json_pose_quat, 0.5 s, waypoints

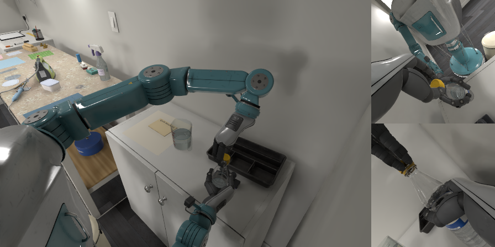R 524 280 111, -6 100 1, 100 6 -1, 12, tips 17 32 122, 21 64 123, 5 53 122. L 535 244 217, 0 0 -100, 71 71 -1, 21, tips 21 -28 124, 20 -65 125, 4 -64 125. Camera 426 -170 655, 0 80 -60, 100 -3 -3
{"right": {"position": [0.524, 0.280, 0.111], "rotation": [0.519, -0.484, -0.512, -0.484], "gripper": 0.012, "thumb": [0.017, 0.032, 0.122], "index": [0.021, 0.064, 0.123], "middle": [0.005, 0.053, 0.122]}, "left": {"position": [0.535, 0.244, 0.217], "rotation": [0.001, -0.384, -0.923, 0.003], "gripper": 0.021, "thumb": [0.021, -0.028, 0.124], "index": [0.020, -0.065, 0.125], "middle": [0.004, -0.064, 0.125]}}

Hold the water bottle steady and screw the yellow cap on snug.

{"right": {"position": [0.523, 0.281, 0.109], "rotation": [0.517, -0.482, -0.518, -0.482], "gripper": 0.000, "thumb": [0.013, 0.048, 0.117], "index": [0.020, 0.056, 0.121], "middle": [0.005, 0.047, 0.120]}, "left": {"position": [0.538, 0.244, 0.217], "rotation": [0.002, -0.467, -0.884, -0.001], "gripper": 0.006, "thumb": [0.008, -0.055, 0.113], "index": [0.021, -0.044, 0.118], "middle": [0.004, -0.055, 0.121]}}
